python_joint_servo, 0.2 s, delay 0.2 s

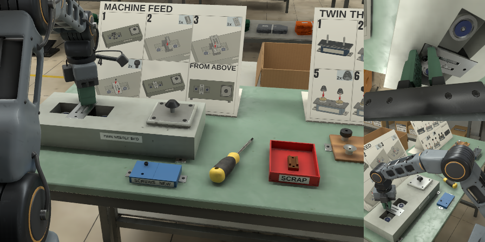R joints -8 34 83 0 63 67, 576 71 74, 0 0 -100, -86 -52 0, 14. Torso joints 458. Base. Camera -324 -314 516, 87 13 -48, 15 -99 -1
arm.servo_j([-0.138, 0.594, 1.445, -0.003, 1.104, 1.168])
arm.gripper.move(0.014)
torso.move(0.458)
base.move(0.000, 0.000, 0.000)

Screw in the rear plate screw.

arm.servo_j([-0.135, 0.593, 1.447, 0.002, 1.104, 0.184])
